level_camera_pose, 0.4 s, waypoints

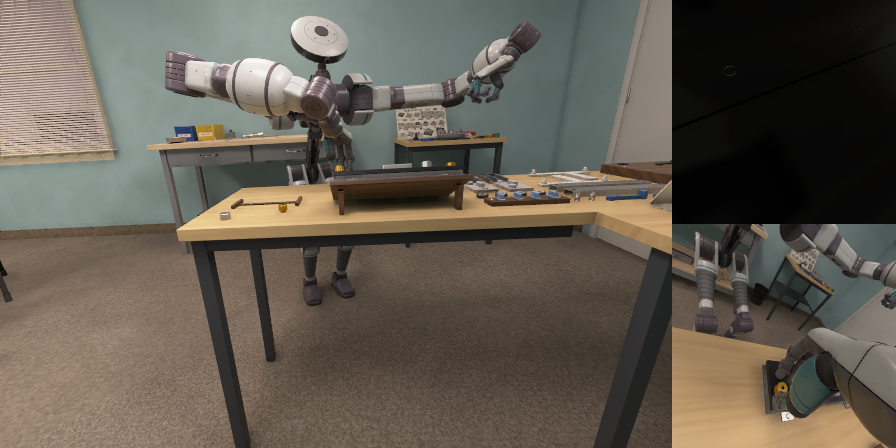R 7 147 991, 4 100 3, 51 -4 86, 22, tips 21 37 153, 34 79 154, 9 79 154. L 599 -50 1308, 0 100 1, 100 0 -2, 4, tips 25 -41 134, 26 -75 135, 9 -54 93. Base. Camera 969, -2 31 95, 100 5 0
R502537498504600503551496586022t500500500i500500500m500500500 L650487577500600501600500498004t500500500i500500500m500500500 B500500500

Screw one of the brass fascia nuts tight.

R502537498499600504460496592022t500500499 L650488577500600501600500498004m500499500
